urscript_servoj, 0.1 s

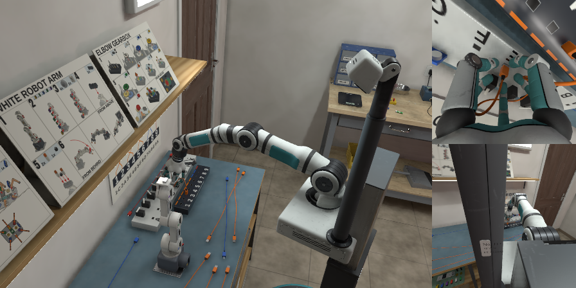R joints 0 75 46 5 48 -94, 832 18 69, 20 6 -98, -2 100 6, 43, tips 0 -28 146, 27 -9 146, 16 23 146, -20 24 146, -30 -9 146. Torso joints 727. Base. Camera -169 1238 1289, 44 -72 -53, -84 -55 5
servoj([-0.0017, 1.3070, 0.7963, 0.0875, 0.8341, -1.6327])
rq_move(186)
set_thumb([0.000, -0.028, 0.146])
set_index([0.027, -0.009, 0.146])
set_middle([0.016, 0.023, 0.146])
set_ring([-0.020, 0.024, 0.146])
set_little([-0.030, -0.009, 0.146])
set_torso([0.727])
set_base([0.000, 0.000, 0.0000])

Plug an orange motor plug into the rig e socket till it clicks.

servoj([-0.0038, 1.3126, 0.7836, 0.0850, 0.8385, -1.6224])
rq_move(189)
set_index([0.028, -0.009, 0.146])
set_middle([0.017, 0.023, 0.146])
set_ring([-0.016, 0.023, 0.146])
set_little([-0.028, -0.009, 0.147])
set_base([0.000, 0.000, -0.0001])
